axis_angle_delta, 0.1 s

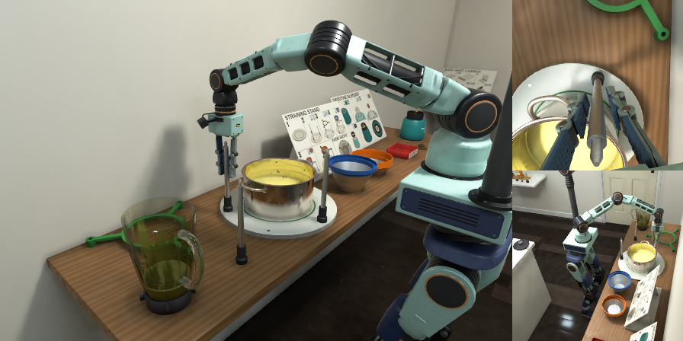R 617 228 150, 0 1 -100, 99 12 0, 31. Base. Camera -152 932 564, 63 -68 -37, -74 -67 0

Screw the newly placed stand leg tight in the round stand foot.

position: 0.1 0.1 0.1; rotation: 0.00 -0.01 1.00 29.5
base: 0.0 0.0 0.0
